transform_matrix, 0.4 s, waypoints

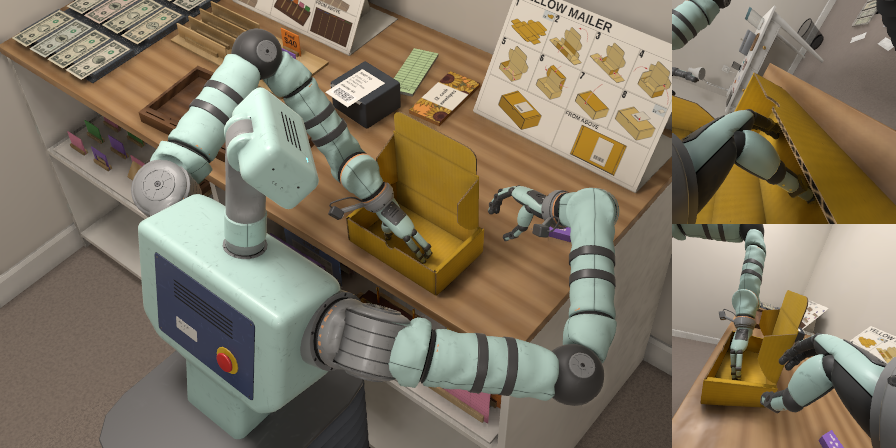R 501 -186 967, -29 43 -85, 45 85 28, 45, tips 13 11 104, 17 68 105, 3 69 105. L 453 2 812, 21 -1 -98, 0 100 -1, 81, tips 11 7 104, 16 -87 105, 3 -85 105. Base. Camera -508 -832 2230, 47 50 -72, 67 -74 -8
right matrix: -0.843 0.455 -0.287 0.501 0.309 0.847 0.433 -0.186 0.440 0.276 -0.854 0.967; gripper: 0.045; thumb: 0.013 0.011 0.104; index: 0.017 0.068 0.105; middle: 0.003 0.069 0.105
left matrix: -0.979 0.005 0.205 0.453 0.002 1.000 -0.012 0.002 -0.205 -0.012 -0.979 0.812; gripper: 0.081; thumb: 0.011 0.007 0.104; index: 0.016 -0.087 0.105; middle: 0.003 -0.085 0.105
base: 0.000 0.000 0.000

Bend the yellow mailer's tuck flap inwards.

right matrix: -0.949 0.209 -0.236 0.498 0.145 0.955 0.260 -0.183 0.279 0.212 -0.936 0.986; gripper: 0.044; index: 0.017 0.067 0.105; middle: 0.003 0.068 0.105
left matrix: -0.980 0.007 0.200 0.453 0.006 1.000 -0.003 0.004 -0.200 -0.002 -0.980 0.804; gripper: 0.077; thumb: 0.013 0.005 0.105; index: 0.017 -0.085 0.106; middle: 0.004 -0.085 0.105
